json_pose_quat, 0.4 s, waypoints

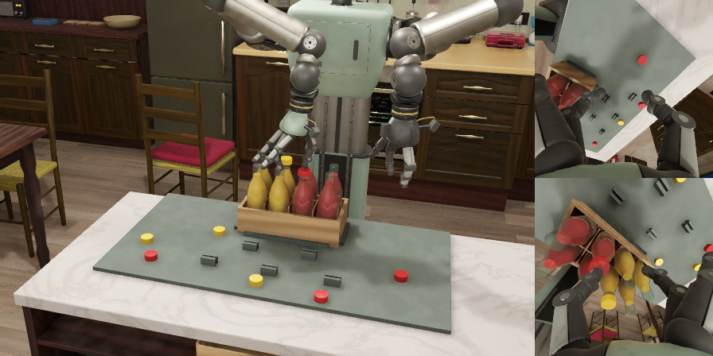R 478 -49 239, 4 -10 -99, 69 -72 10, 57, tips 0 -41 147, 23 103 129, 0 34 147, -23 101 131. L 543 223 268, 0 0 -100, 88 47 -1, 52, tips 0 36 145, 23 -102 129, 0 -34 147, -23 -102 129. Base. Camera 1870 228 824, -89 -22 -41, -25 97 1
{"right": {"position": [0.478, -0.049, 0.239], "rotation": [0.053, 0.927, 0.371, 0.002], "gripper": 0.057, "thumb": [0.000, -0.041, 0.147], "index": [0.023, 0.103, 0.129], "middle": [0.000, 0.034, 0.147], "ring": [-0.023, 0.101, 0.131]}, "left": {"position": [0.543, 0.223, 0.268], "rotation": [0.001, -0.514, -0.858, 0.002], "gripper": 0.052, "thumb": [0.000, 0.036, 0.145], "index": [0.023, -0.102, 0.129], "middle": [0.000, -0.034, 0.147], "ring": [-0.023, -0.102, 0.129]}, "base": [0.000, 0.000, 0.000]}

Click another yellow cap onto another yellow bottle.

{"right": {"position": [0.505, -0.052, 0.250], "rotation": [0.059, 0.929, 0.365, 0.007], "gripper": 0.053, "thumb": [0.000, -0.037, 0.145], "middle": [0.000, 0.034, 0.146], "ring": [-0.023, 0.103, 0.129]}, "left": {"position": [0.541, 0.223, 0.269], "gripper": 0.053, "thumb": [0.000, 0.036, 0.146], "index": [0.023, -0.102, 0.130], "middle": [0.000, -0.034, 0.146], "ring": [-0.023, -0.103, 0.130]}}
